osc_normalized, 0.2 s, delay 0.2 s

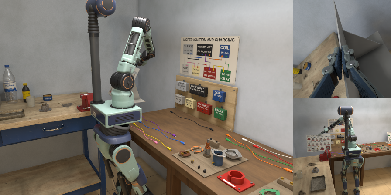R 347 516 374, -18 86 -47, 86 -9 -50, 2. Base. Camera -521 -1186 599, 50 83 -25, 86 -52 0

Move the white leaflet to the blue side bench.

[-0.056, 0.337, -0.003, 0.012, -0.002, 0.000, 1.00, 0.000, 0.000, 0.000]
